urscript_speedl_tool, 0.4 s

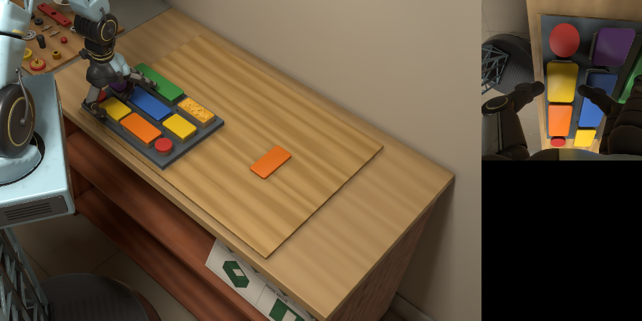R -343 1164 1228, 2 100 2, 68 -2 74, 60, tips 0 -44 169, 30 126 156, 0 40 168, -30 125 157. Base. Camera 1243, 1 75 66, 100 -2 0

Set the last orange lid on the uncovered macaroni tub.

speedl(in_tool([-0.101, 0.044, -0.074, 0.00, 0.01, -0.28]), a=5)
rq_move(147)
set_thumb([0.000, 0.000, 0.000])
set_index([0.000, -0.002, 0.002])
set_middle([0.000, 0.000, 0.000])
set_ring([0.000, 0.000, 0.000])
set_base([0.000, 0.000, 0.000])
